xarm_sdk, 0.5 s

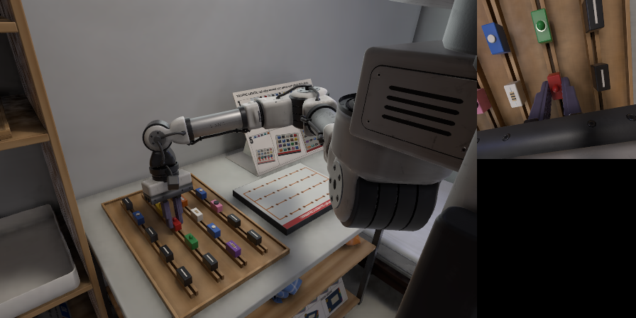R 667 95 38, -20 0 -98, -1 100 0, 17. Base. Camera 96 345 522, 70 -56 -45, -61 -79 2
arm.set_servo_cartesian([666.6, 95.3, 38.4, 179.7, -11.6, -179.1])
arm.set_gripper_position(130)
base.move(0.0, 0.0, 0.0)

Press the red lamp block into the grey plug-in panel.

arm.set_servo_cartesian([667.0, 61.6, 101.4, 179.7, -11.4, -184.3])
arm.set_gripper_position(0)
base.move(-0.1, -0.2, 0.0)
